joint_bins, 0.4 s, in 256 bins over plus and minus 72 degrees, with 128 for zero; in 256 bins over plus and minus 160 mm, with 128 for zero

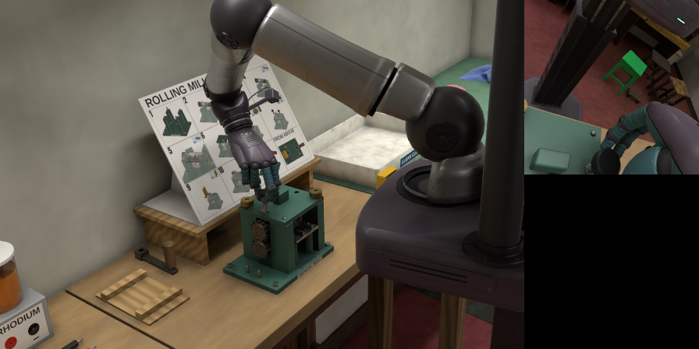R joints -13 62 -47 84 40 92 165, 454 -100 185, 0 0 -100, -87 49 0, 26, tips 15 26 124, 23 67 126, 6 67 125, -10 43 56, -22 42 51. Torso joints 859. Camera -195 950 798, 48 -77 -42, -86 -50 -6

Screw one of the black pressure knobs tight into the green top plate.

128 128 128 128 128 128 128 99 126 115 130 129 139 129 128 137 129 128 128 130 128 127 129 128
